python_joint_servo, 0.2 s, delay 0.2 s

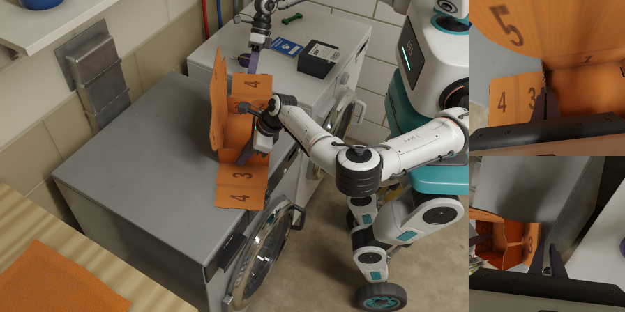R joints 83 52 -91 82 -70 61 -150, 564 -216 51, 16 49 -86, -9 -86 -51, 14. L joints 89 33 -102 97 -116 65 -108, 572 125 26, 42 -5 -91, -2 -100 5, 2. Torso joints 363. Base. Camera 513 921 962, 6 -65 -75, -100 -8 -1
right.servo_j([1.451, 0.908, -1.596, 1.428, -1.225, 1.056, -2.610])
right.gripper.move(0.014)
left.servo_j([1.547, 0.580, -1.784, 1.699, -2.025, 1.135, -1.887])
left.gripper.move(0.002)
torso.move(0.363)
base.move(0.000, 0.000, 0.000)

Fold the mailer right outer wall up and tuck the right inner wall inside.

right.servo_j([1.669, 0.702, -1.688, 1.486, -1.383, 1.185, -2.386])
right.gripper.move(0.056)
left.servo_j([1.549, 0.530, -1.803, 1.678, -2.049, 1.169, -1.873])
left.gripper.move(0.001)
torso.move(0.361)
